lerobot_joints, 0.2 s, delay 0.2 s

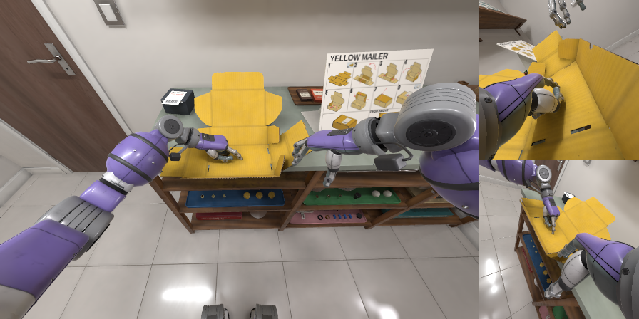R joints 54 60 -22 134 71 -82 16, 399 -182 988, -7 0 -100, 78 62 -6, 79, tips 15 2 126, 21 92 128, 4 99 125, -12 99 122. L joints 64 27 -37 80 83 -67 -55, 541 58 855, 5 -23 -97, -21 95 -24, 0, tips 32 -78 95, 29 -110 122, 5 -40 64, -10 -38 59. Torso joints 437. Base. Head 0 50. Camera 160 0 1316, 64 0 -77, 0 -100 0
{"right_j1.pos": 54.5, "right_j2.pos": 60.0, "right_j3.pos": -21.9, "right_j4.pos": 134.5, "right_j5.pos": 70.8, "right_j6.pos": -82.2, "right_j7.pos": 16.1, "right_grip.pos": 82, "right_thumb_x.pos": 15.3, "right_thumb_y.pos": 2.1, "right_thumb_z.pos": 126.2, "right_index_x.pos": 20.5, "right_index_y.pos": 92.5, "right_index_z.pos": 127.8, "right_middle_x.pos": 4.2, "right_middle_y.pos": 99.3, "right_middle_z.pos": 125.5, "right_ring_x.pos": -12.5, "right_ring_y.pos": 98.9, "right_ring_z.pos": 121.6, "left_j1.pos": 64.1, "left_j2.pos": 27.4, "left_j3.pos": -37.4, "left_j4.pos": 80.3, "left_j5.pos": 82.7, "left_j6.pos": -67.1, "left_j7.pos": -55.2, "left_grip.pos": 0, "left_thumb_x.pos": 32.3, "left_thumb_y.pos": -77.7, "left_thumb_z.pos": 94.7, "left_index_x.pos": 28.6, "left_index_y.pos": -109.6, "left_index_z.pos": 121.5, "left_middle_x.pos": 5.3, "left_middle_y.pos": -40.4, "left_middle_z.pos": 64.2, "left_ring_x.pos": -10.2, "left_ring_y.pos": -37.5, "left_ring_z.pos": 59.0, "t1.pos": 437.2, "forward.pos": 0.0, "left.pos": 0.0, "turn_left.pos": 0.0, "pan.pos": 0.0, "tilt.pos": 50.1}

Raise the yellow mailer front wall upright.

{"right_j1.pos": 72.6, "right_j2.pos": 40.1, "right_j3.pos": -40.0, "right_j4.pos": 129.8, "right_j5.pos": 56.0, "right_j6.pos": -103.6, "right_j7.pos": 42.8, "right_grip.pos": 80, "right_thumb_x.pos": 15.4, "right_thumb_y.pos": 1.7, "right_thumb_z.pos": 124.8, "right_index_x.pos": 21.4, "right_index_y.pos": 92.1, "right_index_z.pos": 125.2, "right_middle_x.pos": 4.2, "right_middle_y.pos": 93.2, "right_middle_z.pos": 125.5, "right_ring_x.pos": -12.5, "right_ring_y.pos": 93.2, "right_ring_z.pos": 121.7, "left_j1.pos": 64.3, "left_j2.pos": 27.3, "left_j3.pos": -38.4, "left_j4.pos": 79.9, "left_j5.pos": 81.4, "left_j6.pos": -67.5, "left_j7.pos": -55.0, "left_grip.pos": 0, "left_thumb_x.pos": 32.9, "left_thumb_y.pos": -77.9, "left_thumb_z.pos": 94.8, "left_index_x.pos": 27.6, "left_index_y.pos": -94.9, "left_index_z.pos": 125.8, "left_middle_x.pos": 5.3, "left_middle_y.pos": -40.4, "left_middle_z.pos": 64.1, "left_ring_x.pos": -10.1, "left_ring_y.pos": -37.6, "left_ring_z.pos": 58.9, "t1.pos": 437.1, "forward.pos": 0.0, "left.pos": 0.0, "turn_left.pos": 0.0, "pan.pos": 0.0, "tilt.pos": 50.0}
